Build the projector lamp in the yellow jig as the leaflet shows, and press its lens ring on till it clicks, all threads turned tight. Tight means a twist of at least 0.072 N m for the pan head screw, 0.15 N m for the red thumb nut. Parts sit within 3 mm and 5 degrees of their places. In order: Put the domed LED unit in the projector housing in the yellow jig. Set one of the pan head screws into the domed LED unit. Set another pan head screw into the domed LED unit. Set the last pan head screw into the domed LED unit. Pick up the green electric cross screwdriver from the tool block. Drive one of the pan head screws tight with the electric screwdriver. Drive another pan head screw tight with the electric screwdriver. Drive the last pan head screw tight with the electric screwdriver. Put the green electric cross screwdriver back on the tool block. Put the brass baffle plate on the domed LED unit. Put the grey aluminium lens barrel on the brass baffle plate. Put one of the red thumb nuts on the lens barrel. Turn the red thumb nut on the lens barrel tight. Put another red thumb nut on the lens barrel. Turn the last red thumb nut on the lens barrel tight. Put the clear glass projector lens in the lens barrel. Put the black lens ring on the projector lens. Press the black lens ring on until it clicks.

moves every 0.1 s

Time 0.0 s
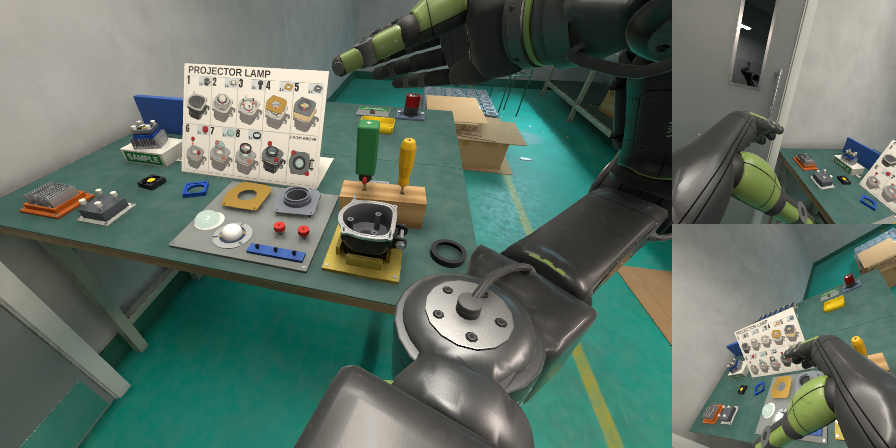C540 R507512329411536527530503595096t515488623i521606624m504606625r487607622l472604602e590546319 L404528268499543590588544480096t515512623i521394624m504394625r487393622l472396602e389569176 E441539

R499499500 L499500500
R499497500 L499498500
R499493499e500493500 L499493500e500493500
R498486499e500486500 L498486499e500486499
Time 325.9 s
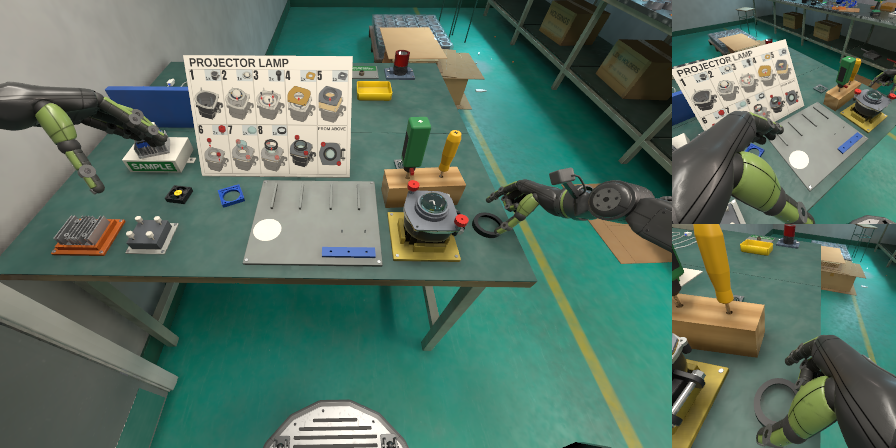C551 R595627362450586508515499599058t515497624i515596626m506544574r490540566l479539560e628564262 L425566334554582480465500406096t515512623i521394624m504394625r487393622l472396602e370564258 E499551

R499499499
hold
hold
hold
R499498499
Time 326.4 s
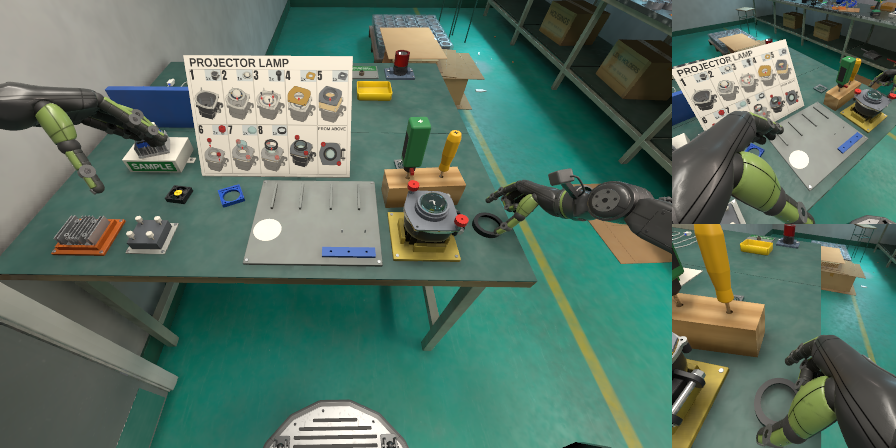C551 R594627362451587508515499599058t515497624i515596626m506544574r490540566l479539559e628564262 L425566334554582480465500406096t515512623i521394624m504394625r487393622l472396602e370564258 E499551

hold
R500498499
hold
hold
R501505498501499499500
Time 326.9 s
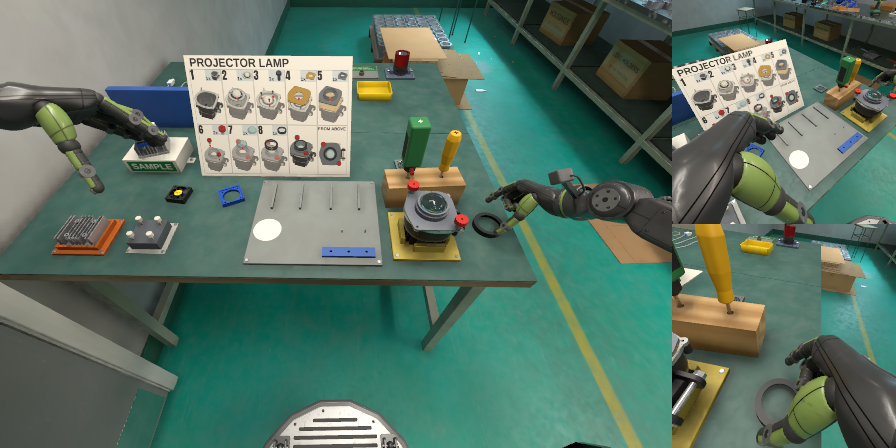C551 R594627362451587508515499599058t515497624i515596626m506544574r490540566l479539559e628564262 L425566334554582480465500406096t515512623i521394624m504394625r487393622l472396602e370564258 E499551

R502512498
R502515498
R501514499
R501511499
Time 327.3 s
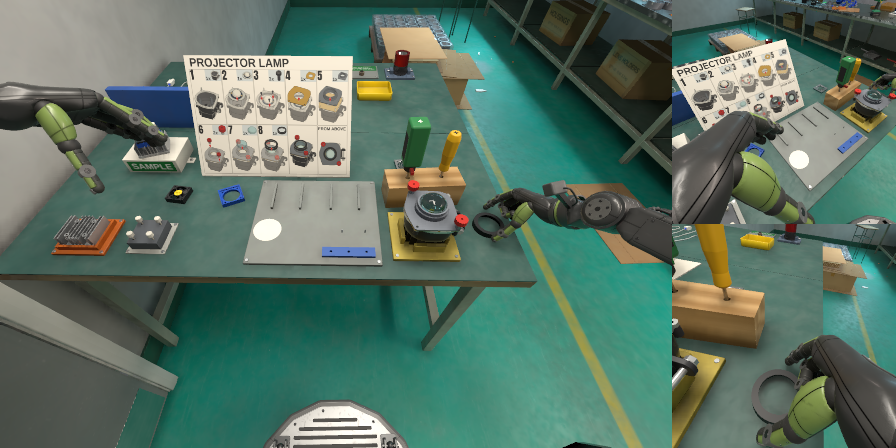C551 R595633361451587508514498599058t515497624i515596626m506544574r490540566l479539559e627567263 L425566334554582480465500406096t515512623i521394624m504394625r487393622l472396602e370564258 E499551

R500508499
R499503499
hold
hold
hold
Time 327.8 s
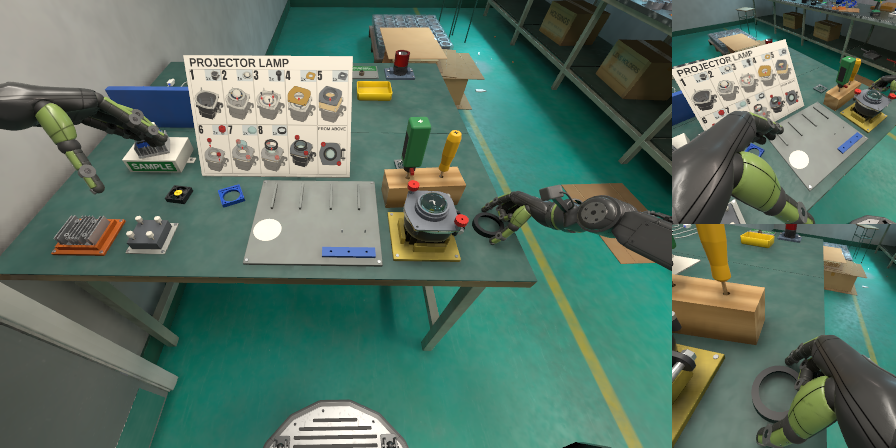C551 R595635361451587508514498599058t515497624i515596626m506544574r490540566l479539559e627568263 L425566334554582480465500406096t515512623i521394624m504394625r487393622l472396602e370564258 E499551

Rt500505500i500496500
hold
Ri500496500
Rt500504500i500496500
Rt500504500i500496500
Rt500504500i500496500
Rt500504500i500496500
Rt500504500i500496500
R500499499t500508500i500493500
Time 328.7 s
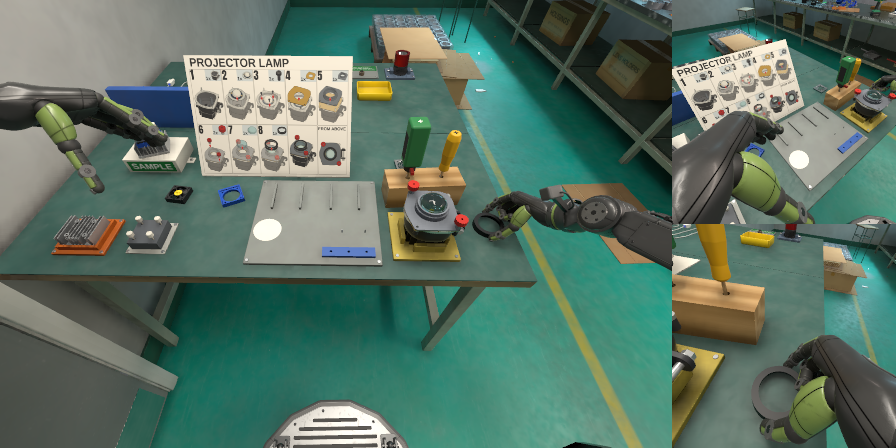C551 R595635361451587508514498599044t515507624i515587626m506544574r490540566l479539559e627568263 L425566334554582480465500406096t515512623i521394624m504394625r487393622l472396602e370564258 E499551

Rt502528497i502473497m500500498r500501498l500500498
Rt504546489i505455489m500500497r500500497
Rt505552484i506449484m500500497l501500497
Rt505552483i504448482m500500497r500500497
Rm500500497r500500497l501501498
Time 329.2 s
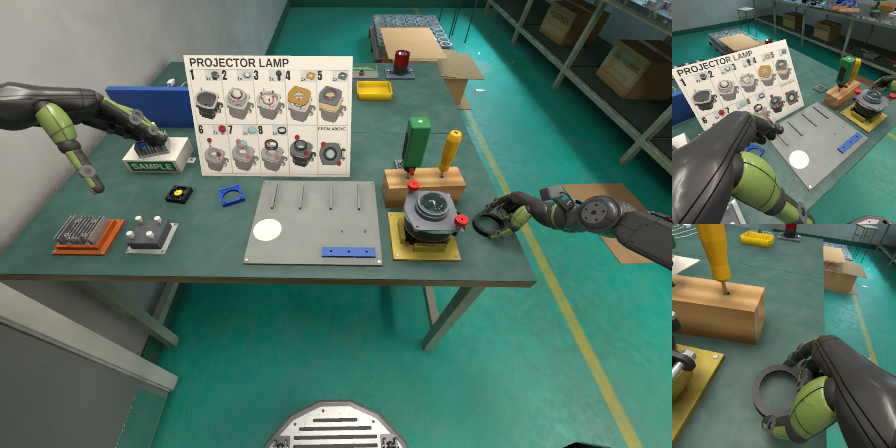C551 R595635361451587508514498599040t515511624i514588625m506544571r490540563l479539557e627568263 L425566334554582480465500406096t515512623i521394624m504394625r487393622l472396602e370564258 E499551

R500495499i507445482m500500497l500500498e501495501
R500487499t505546485i508443482m500500497r500500497l500500498
R496477499
R490468498500499500500t504545485m500500497r500501497l500501498
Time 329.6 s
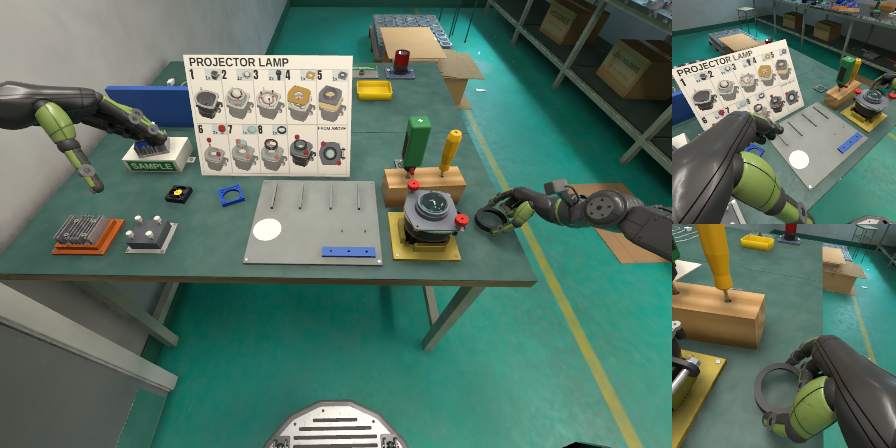C551 R594630361451587508514498599038t516514624i513590624m506544567r490540559l479540554e627565262 L425565334554582480465500406096t515512623i521394624m504394625r487393622l472396602e370564258 E499551

R484460497500498500500
R479455496500498500500m500500497r500501498l500501498
R477453496500498500500
R475454495500497500500
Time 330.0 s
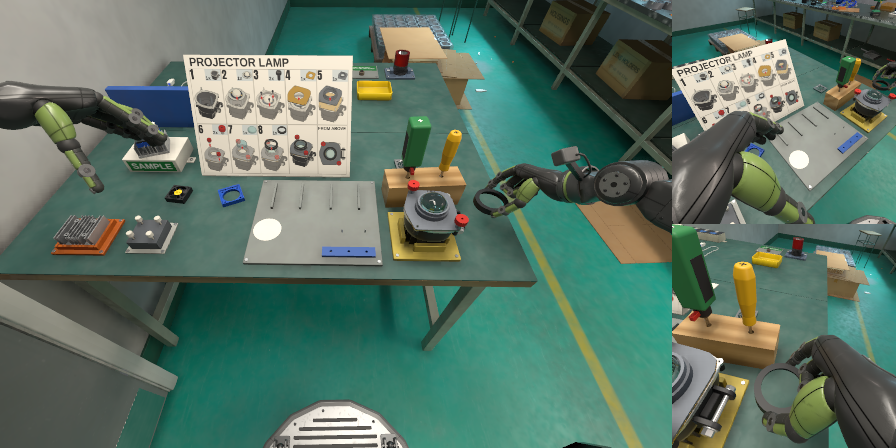C551 R586612360451587507511498599038t516514624i513590624m506544564r490541557l478541552e629559260 L425565334554582480465500406096t515512623i521394624m504394625r487393622l472396602e370564258 E499551

R470459494500497500500t503545485m500501499r500501499l500501499
R462468493499497500500
R455479492499496501500e496496512
R451490491500495501500t503545485r499501499e494497516
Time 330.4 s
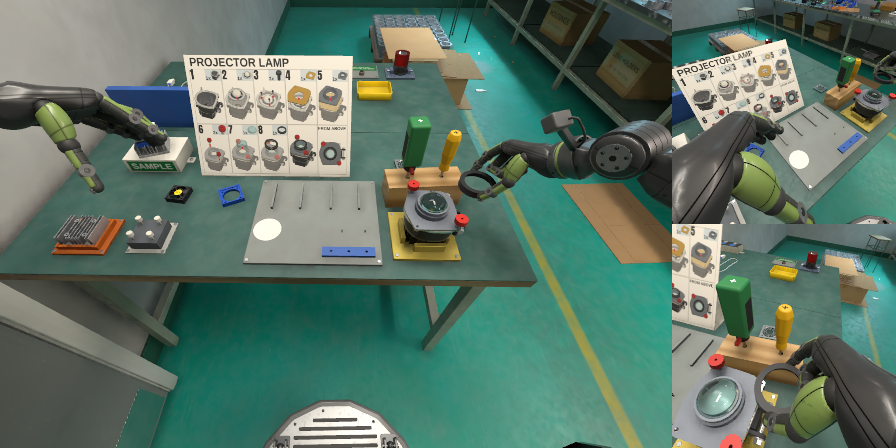C551 R571598357451587504506499600039t515514624i513590624m506545563r490542556l478542551e628557263 L425565334554582480465500406096t515512623i521394624m504394625r487393622l472396602e370564258 E499551

R453498491500495501500
R460503492499496501500
R473507494
R487512496
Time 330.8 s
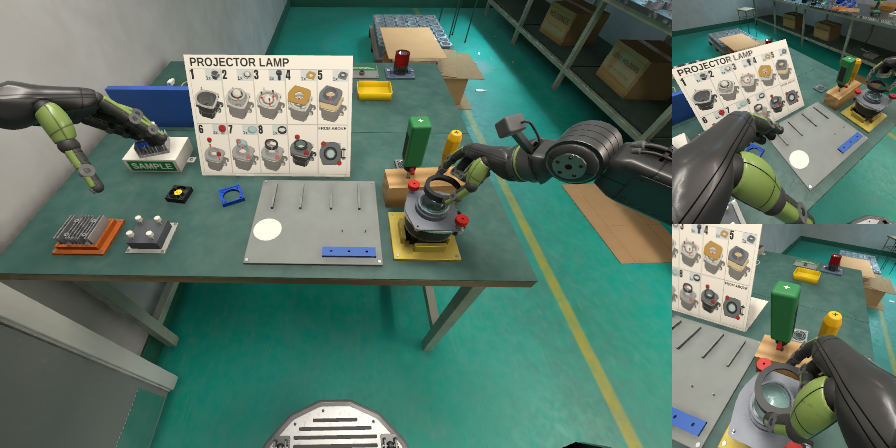C551 R554599354450586500501500600039t514514624i513590624m506545563r490542556l478542551e626558270 L425565334554582480465500406096t515512623i521394624m504394625r487393622l472396602e371564258 E499551

R497512498
hold
hold
hold
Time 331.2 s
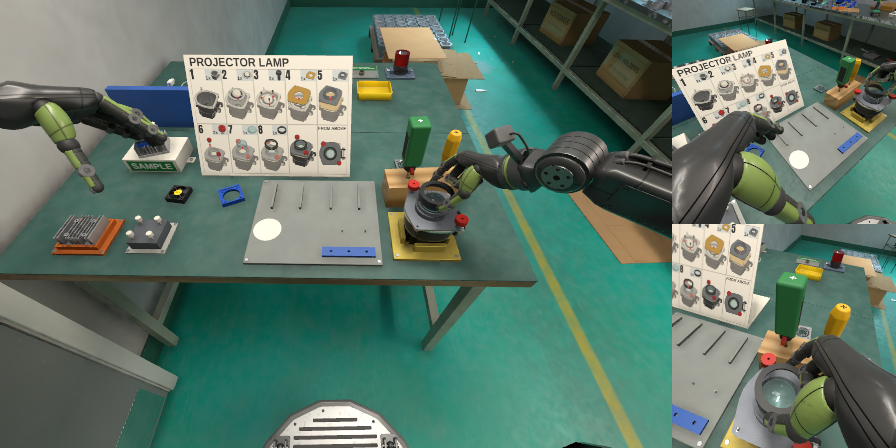C551 R553603354450586500501500600039t514514624i513590624m506545563r489542556l478542551e625559270 L425565334554582480465500406096t515512623i521394624m504394625r487393622l472396602e370564258 E499551

Rt502545485i508441482r500501500
hold
R501499499
hold
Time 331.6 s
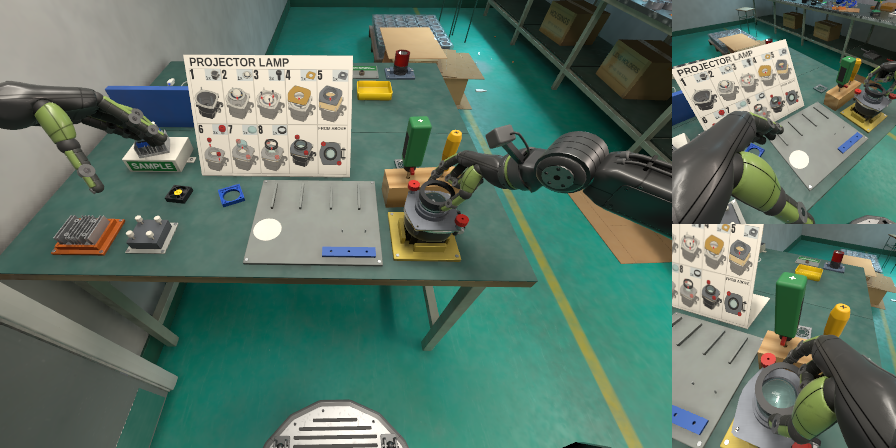C551 R553603354450586500501500600038t508515624i518591624m506545563r490543556l478542551e625559270 L425565334554582480465500406096t515512623i521394624m504394625r487393622l472396602e370564258 E499551

R501499499t509544486
Rt511544486
hold
Rt511544485
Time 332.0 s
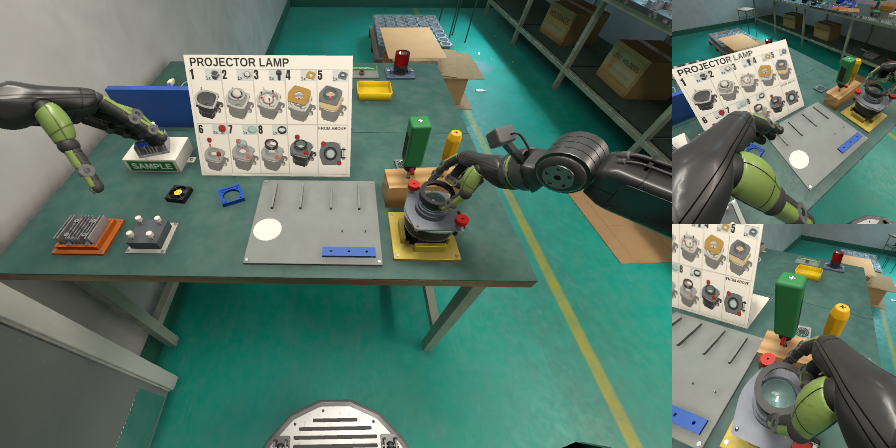C551 R553603354450586500501500600038t511514624i518591624m506545563r490543556l478542551e625559270 L425565334554582480465500406096t515512623i521394624m504394625r487393622l472396602e370564258 E499551

R500499498499500500500
R498499495496500501500
R498501494496499501500
R499505496497500501500
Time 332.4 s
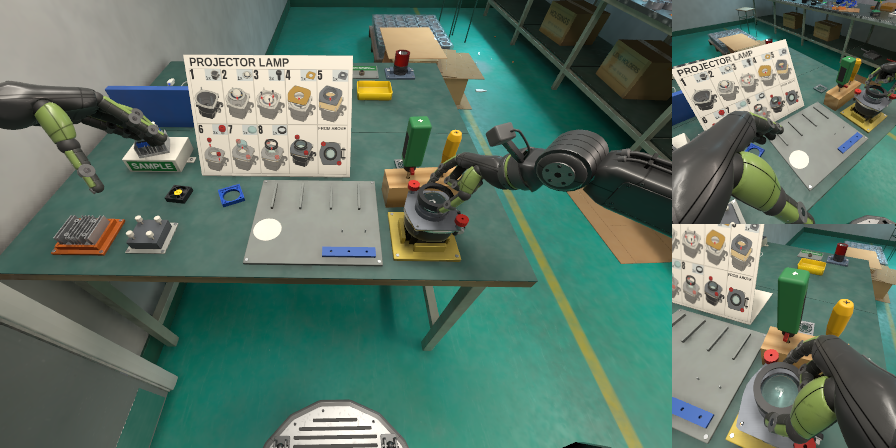C551 R552603353449586496500504600039t513514624i518590624m506545563r490543556l478542551e625559270 L425565334554582480465500406096t515512623i521394624m504394625r487393622l472396602e370564258 E499551

R500506498t508545485
hold
hold
hold
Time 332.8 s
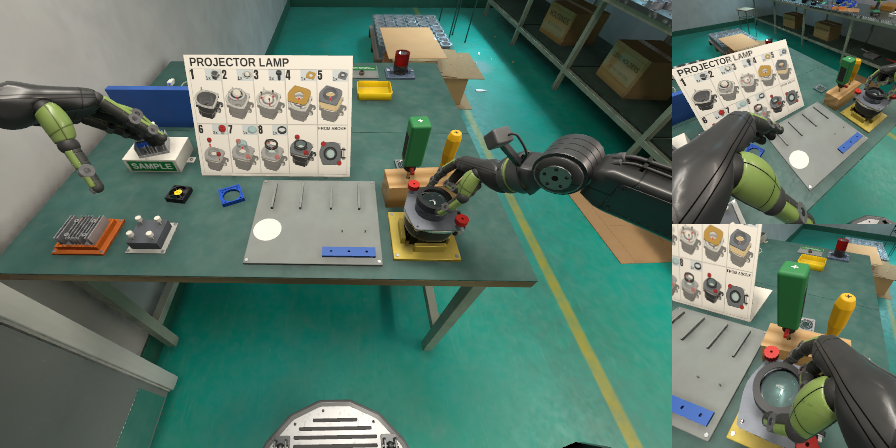C551 R552605352448585496501505600039t516514624i517590624m506545563r490543556l478542551e625559270 L425565334554582480465500406096t515512623i521394624m504394625r487393622l472396602e370564258 E499551

R501497500502500499500
R501496500504500498500
R501498499503500498500
R501501498502499498500
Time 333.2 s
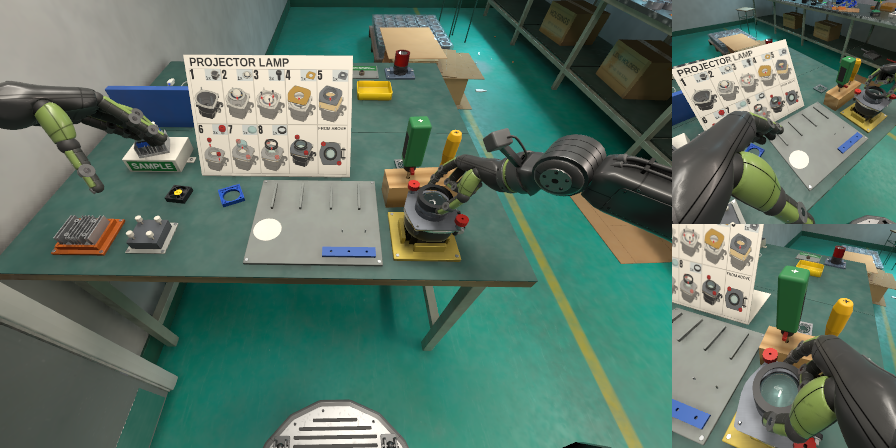C551 R552604353450587499501502600039t516514624i517590624m506545563r490543556l478542551e625559270 L425565334554582480465500406096t515512623i521394624m504394625r487393622l472396602e370564258 E499551

R501502499
hold
hold
hold
R500501498t506545484i504442482
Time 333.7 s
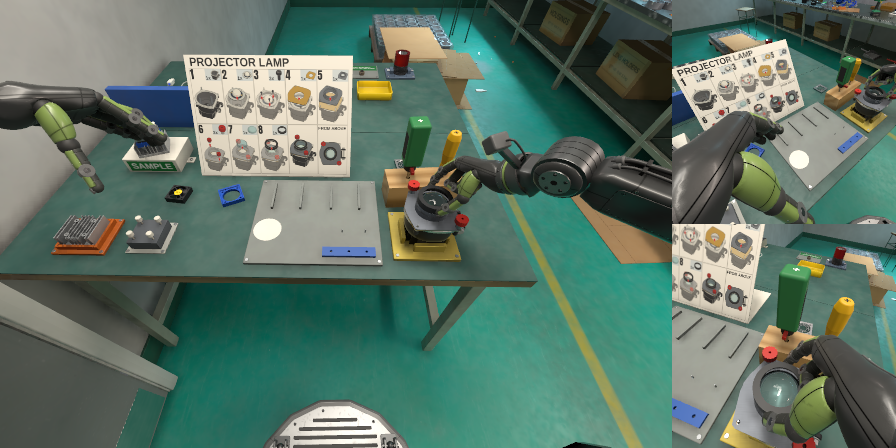C551 R553605353451587499500501600039t516514624i517590624m506545563r490543556l478542551e625559270 L425565334554582480465500406096t515512623i521394624m504394625r487393622l472396602e370564258 E499551

R500503498501501500500
R500505499
R500505499
hold
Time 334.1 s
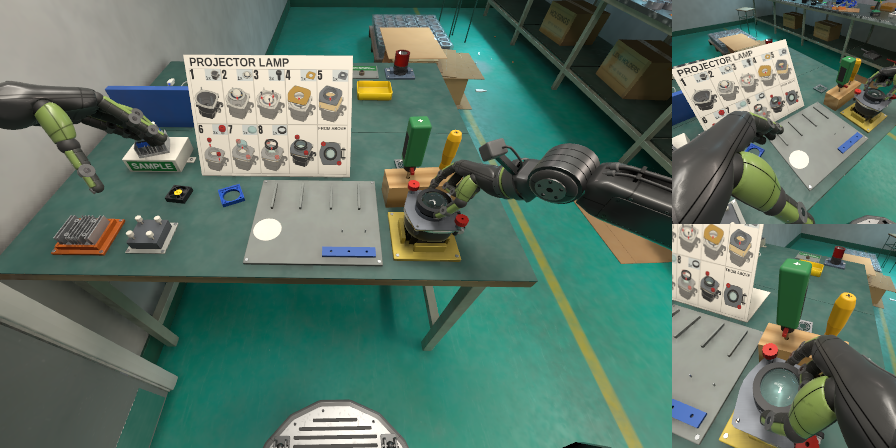C551 R553607353451587500501500600039t519514624i514590624m506545563r490543556l478542551e625560270 L425565334554582480465500406096t515512623i521394624m504394625r487393622l472396602e370564258 E499551

R501500499
hold
hold
R500499499t501535491i504454491
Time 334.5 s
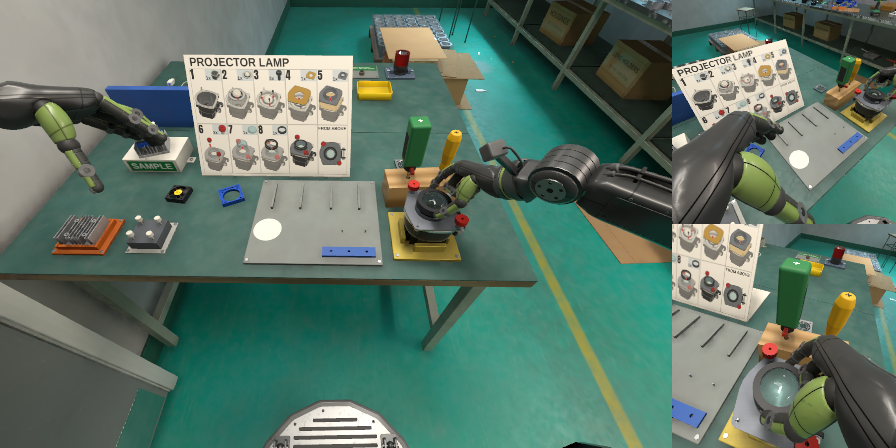C551 R553607353451587500501500600039t519514624i514590624m506545563r490543556l478542551e625560270 L425565334554582480465500406096t515512623i521394624m504394625r487393622l472396602e370564258 E499551

R500498499t500512498i501484500
Rt500499500i501501500
R500497499500500499500t500498500i503504500
R500493499500500496500t500496500i501506500
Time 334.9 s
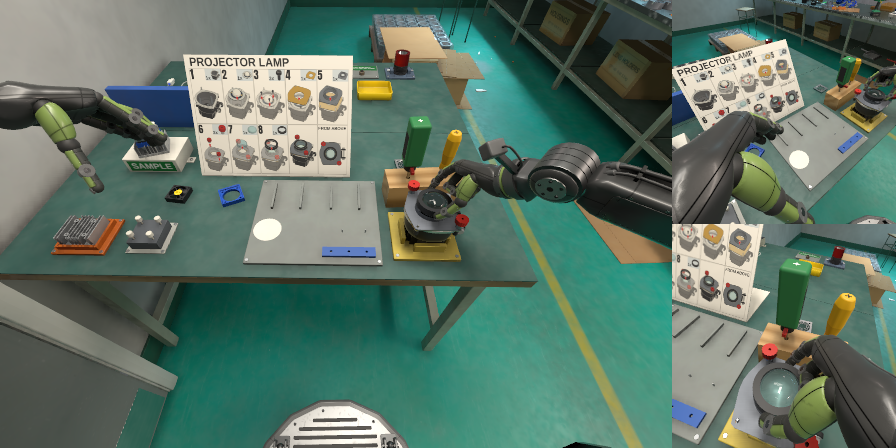C551 R553607353452588500501500600044t519511624i514593624m506545563r490543556l478542551e625560270 L425565334554582480465500406096t515512623i521394624m504394625r487393622l472396602e370564258 E499551

R499490501501500493500t498483499i501512500m500499505r500498503l501498502
R498489502502500491500t497486500i500508501m500499506r500499503l500499503
R498489502502501491500t497492500i500499501m500500507r500498507l501498505
R499493501t498500500i500492501m500500506r500500504l500499503
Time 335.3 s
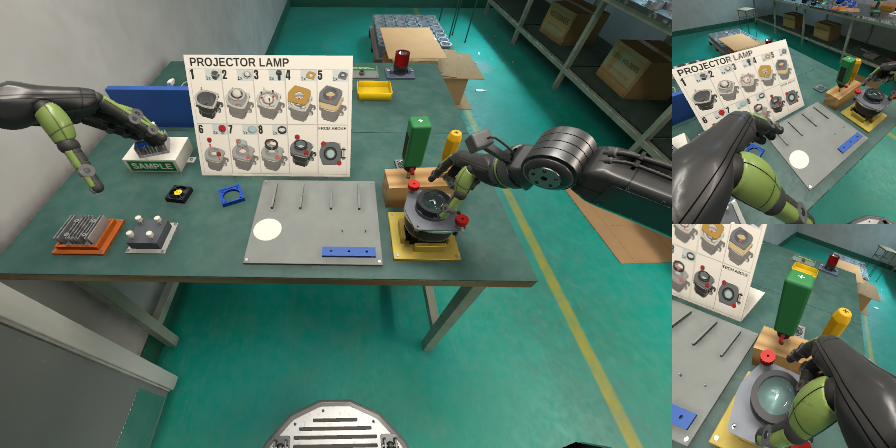C551 R552603354463593502502498600060t516497624i515599625m506544569r490541561l478540555e624559273 L425565334554582480465500406096t515512623i521394624m504394625r487393622l472396602e371564258 E499551

R501497500500500498500t499502500m500500505r500499503l501498503
Rr500500502l501499503
Ri500499500m500500502r500500502
Rt500507500i500493500r500500503l500500502
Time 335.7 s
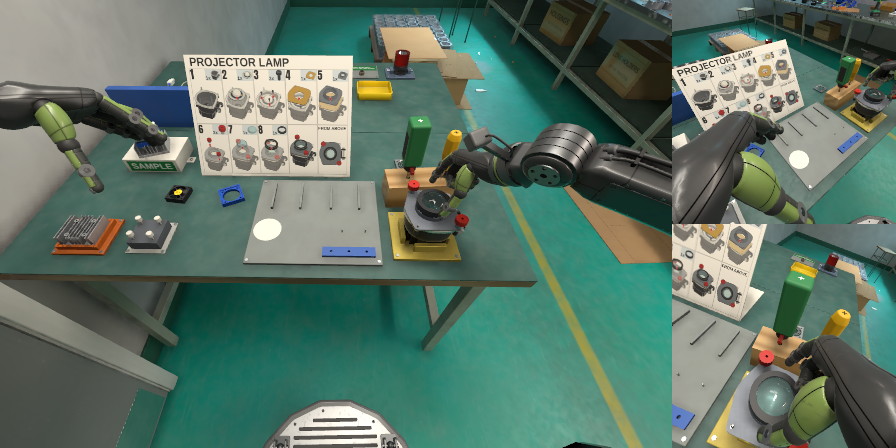C551 R553603354464593502502499600055t515499624i515594625m506544574r490541564l479539558e624558273 L425565334554582480465500406096t515512623i521394624m504394625r487393622l472396602e370564258 E499551

Rt500504501i500497501
Rt500518501i501483501m500500499r500499500l500501500
R500499499t500505500i500495500m500500501r500499501l501501501
Rt500504500i500499500m500500501
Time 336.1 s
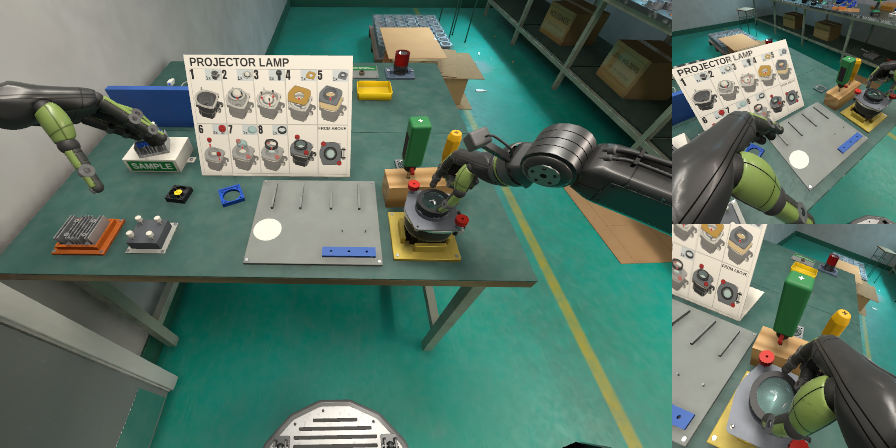C551 R553603354464593502502499600037t515511625i515582626m506544574r490540566l479539559e624558273 L425565334554582480465500406096t515512623i521394624m504394625r487393622l472396602e370564258 E499551

Rt501526495i502476495m500500498r500500499l500500499
Rt500502500i500497500m500500499r500501500l500499500
Rt500502499i500497499
Rt499487501i499512501m500500501r500500501l500500501
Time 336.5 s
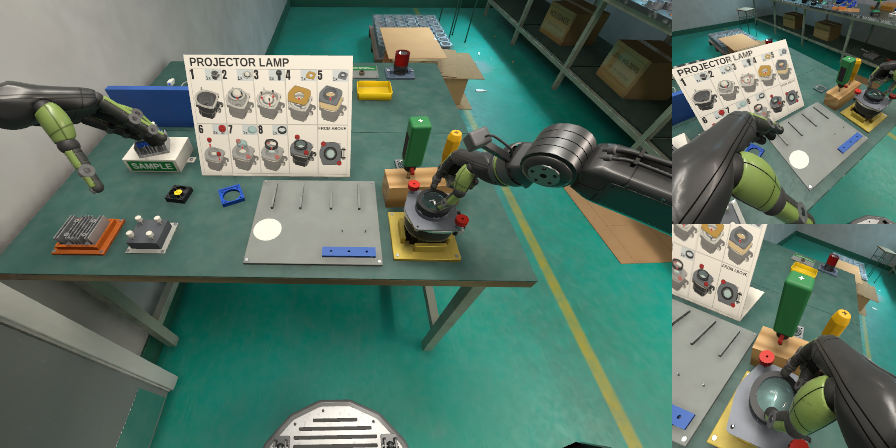C551 R552603354464593502502499600028t515517624i515577625m506544573r490541566l479538559e624558273 L425565334554582480465500406096t515512623i521394624m504394625r487393622l472396602e370564258 E499551

Rm500500501
Rt500496500
hold
hold
R500502499501501500500
